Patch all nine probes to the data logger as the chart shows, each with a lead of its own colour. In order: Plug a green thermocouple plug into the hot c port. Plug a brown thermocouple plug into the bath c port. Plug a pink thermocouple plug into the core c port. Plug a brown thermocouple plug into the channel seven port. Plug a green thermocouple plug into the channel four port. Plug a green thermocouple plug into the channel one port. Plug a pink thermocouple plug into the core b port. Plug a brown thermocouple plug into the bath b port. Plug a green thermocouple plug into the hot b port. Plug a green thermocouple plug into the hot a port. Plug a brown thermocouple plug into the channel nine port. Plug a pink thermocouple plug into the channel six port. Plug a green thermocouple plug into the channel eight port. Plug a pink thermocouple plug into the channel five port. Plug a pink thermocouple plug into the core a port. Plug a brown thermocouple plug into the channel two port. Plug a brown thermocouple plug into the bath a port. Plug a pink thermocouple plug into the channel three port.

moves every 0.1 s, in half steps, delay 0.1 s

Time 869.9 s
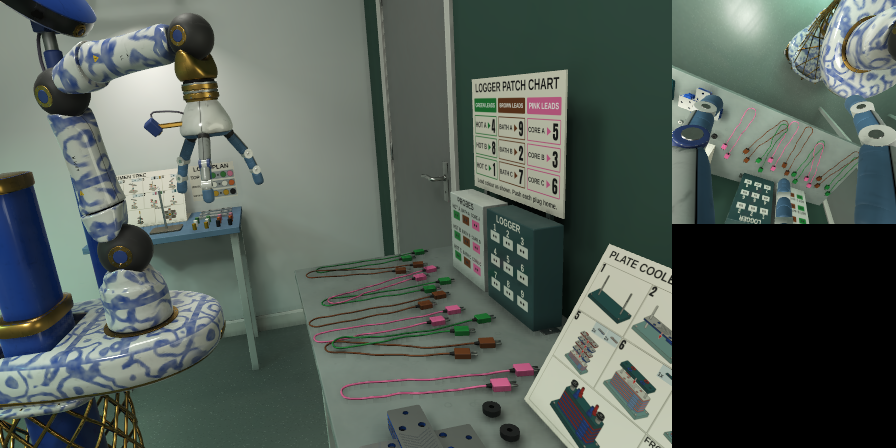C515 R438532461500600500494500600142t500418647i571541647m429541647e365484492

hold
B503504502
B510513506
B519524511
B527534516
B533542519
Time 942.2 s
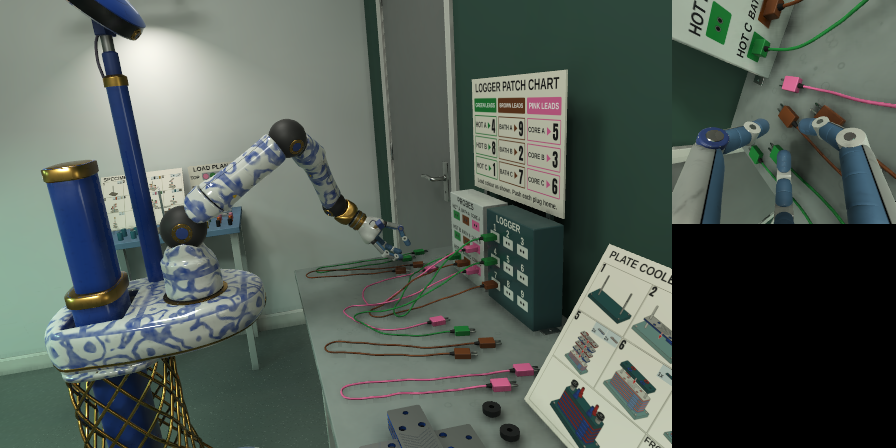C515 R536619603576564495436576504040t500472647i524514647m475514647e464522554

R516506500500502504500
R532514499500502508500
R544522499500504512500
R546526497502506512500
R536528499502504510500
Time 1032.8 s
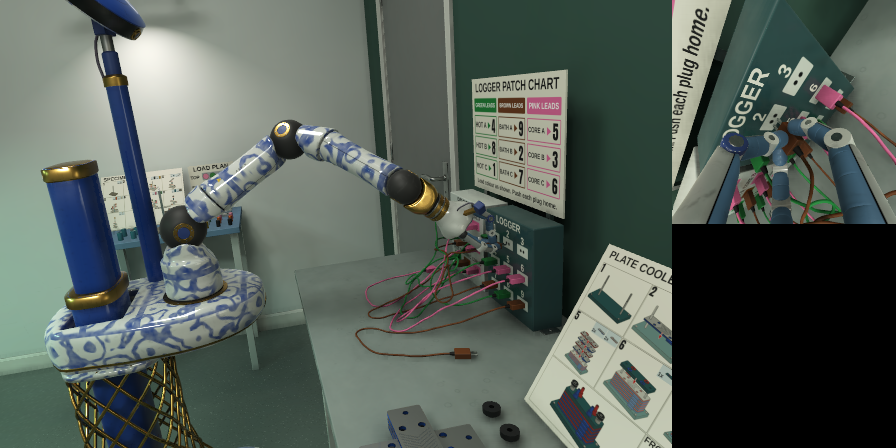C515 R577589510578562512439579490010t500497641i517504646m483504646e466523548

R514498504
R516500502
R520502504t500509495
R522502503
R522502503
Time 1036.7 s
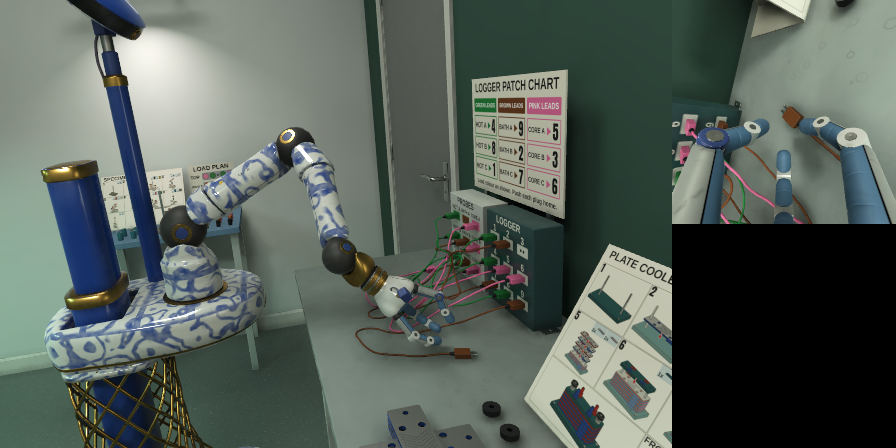C515 R536619471575564484437577513040t500472647i525514647m476514646e470527541

hold
hold
hold
R512508498
R526516493500496500500
R540524491500494500500
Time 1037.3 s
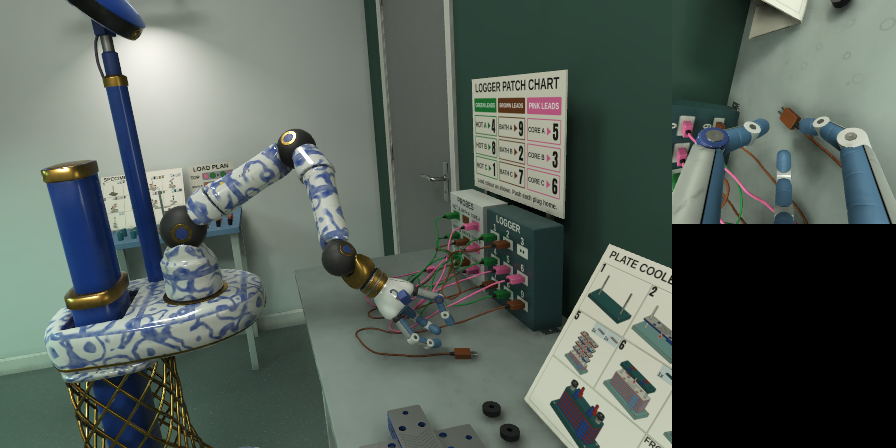C515 R537620471575564484437576513040t500472647i525514647m476514646e470529541

R542528489500494500500
R532530493500496500500
R520526496
R510524500
R504522498
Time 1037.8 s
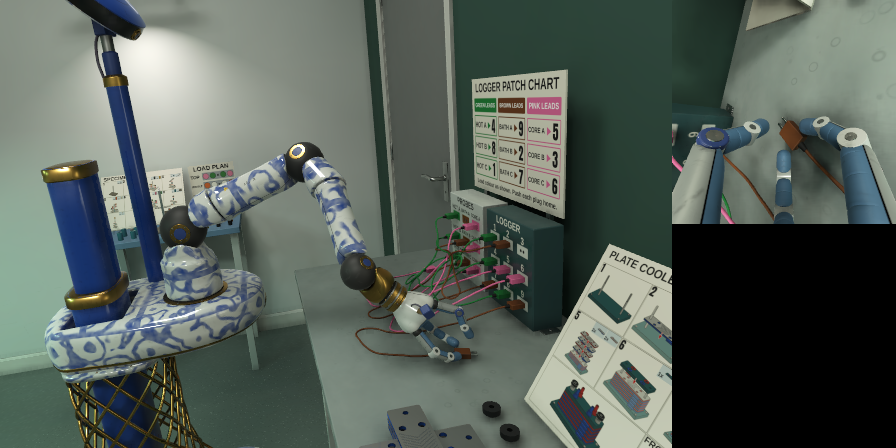C515 R546628469575565487436576510040t500472647i525514647m476514646e475537536

R500512498
Rm500502501
R502506500500498500500
Ri501504501m500505501
hold
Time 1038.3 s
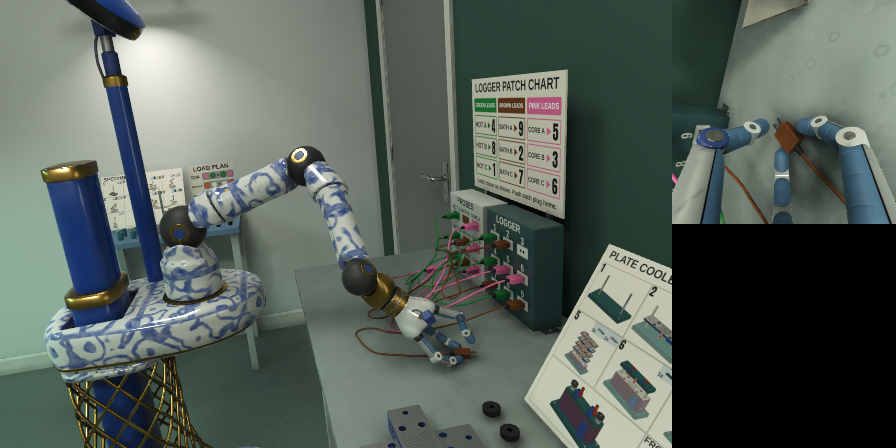C515 R546629469576564488436577510038t500472647i524511646m475511646e475538535

Rt500503500i498502501m503503501
Rt500509500i493499501m508499501
Rt500512500i490497501m511497501
Rt500512500i489496500m512496500
Rt500503499i496500499m505500498
Rt500506495i488495493m514496492
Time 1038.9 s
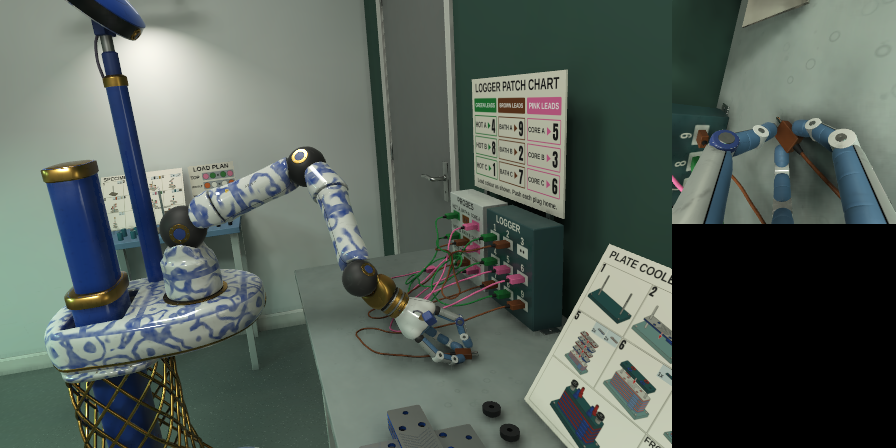C515 R546630469575564488436576510022t500484647i518508647m481507648e475538535

Rt500513491i477490486m524490485
Rt500518489i471487480m530487480
Rt500513492i471489481
Rt500508495m529490481
Rt500506496
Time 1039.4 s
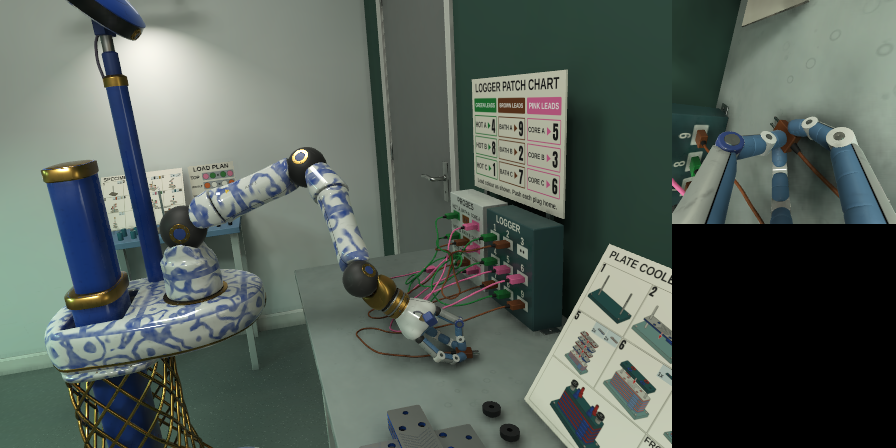C515 R547630469576564488436576510011t500495640i518504645m483503645e475539535

R500500500i471491481
R500502500m529491481
Rt500506497
hold
Rm530491481
R500496502
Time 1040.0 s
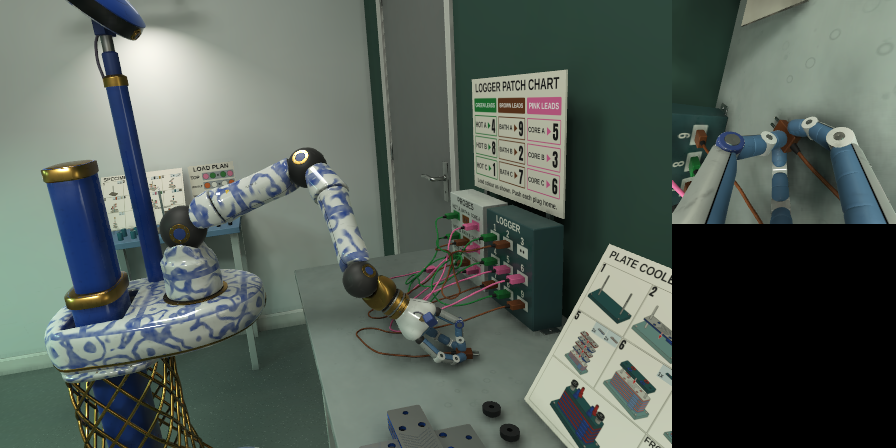C515 R547630469576564488436576510011t500495640i518503645m483503645e475539535

R498480502i470492481
R498462506m530492480e490474512
R501448526500498500500e483462524
R505440548500494500500t500505497e475452533
R510432566500492498500e467442539
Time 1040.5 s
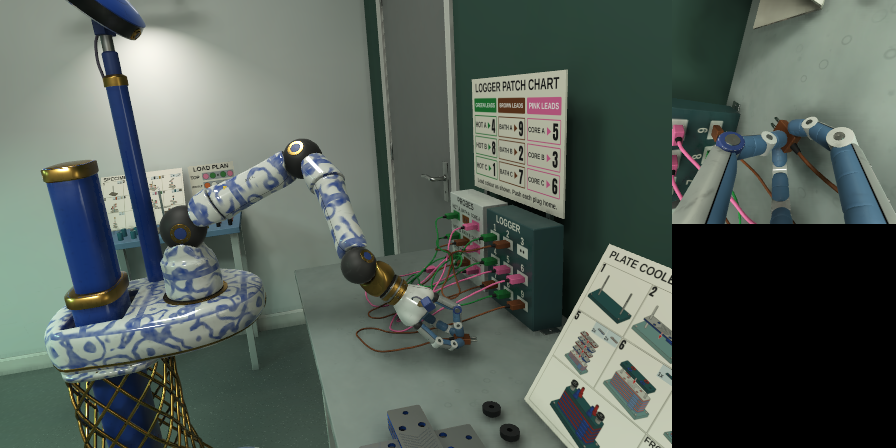C515 R547620474576564489436577509011t500495640i518504645m483503645e471531540

R512428572500490498500e463440541
R514426578500490500500m531492480e459442539
R514426580500490500500i469493481e453442537
R512426578500490500500e451444531
R512426580502488500500e451448527
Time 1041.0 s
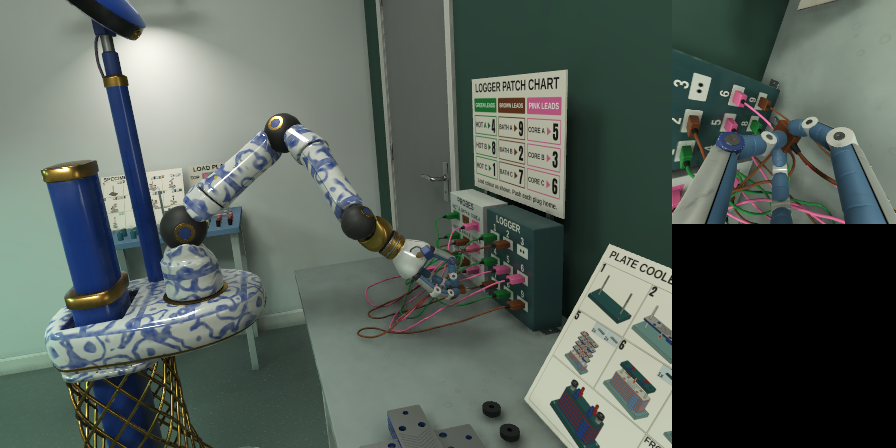C515 R550601495577563496437577503011t500495640i518504645m483503645e460515551

R514430582502488498500
R514438586500488498500m531493480
R516448592500490500500t500504498
R516460600500490500500
R517472604500488498500m532493479e469488531
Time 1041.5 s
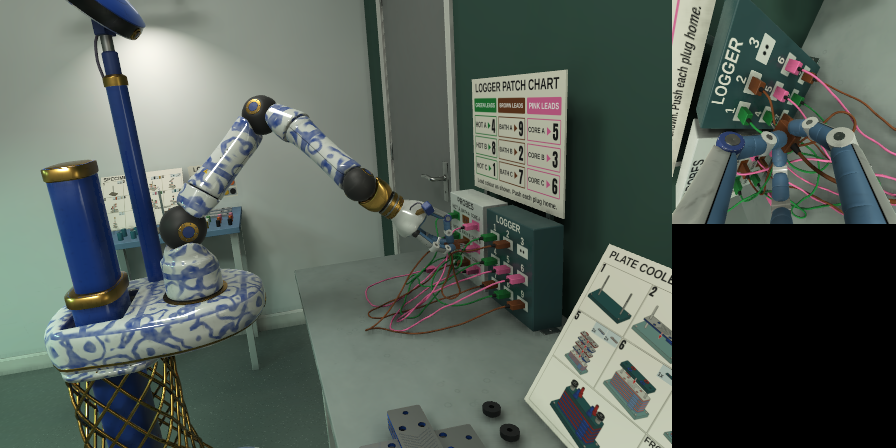C515 R554586519578563504437578497011t500495640i518504645m483504645e448505557

R517482606500488498500i469493480e477496533
R517488606502490498500e481498530
R517492606502490498500e485502530
R517502606500490500500t500503498i468493480e491508532
R517512606500492500500e495514536
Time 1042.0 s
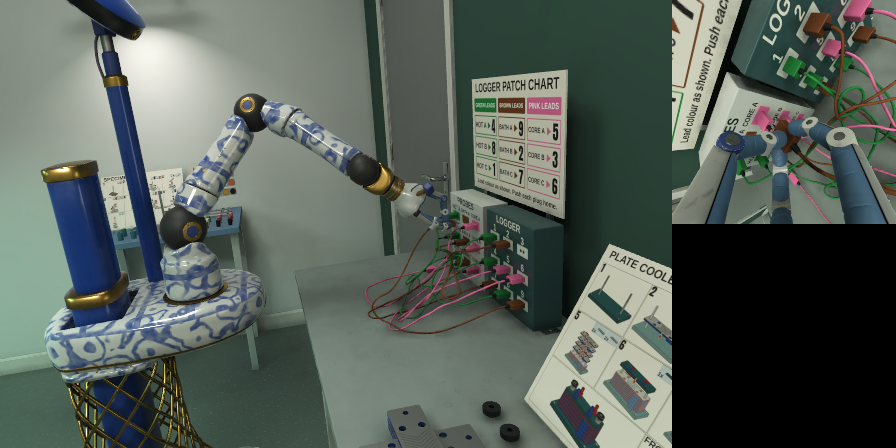C515 R558583547578562511439578491011t500495640i518504645m483504645e443505566

R516522600t500503499
R516530588
R521526559m532492478
R525518529
R518510510
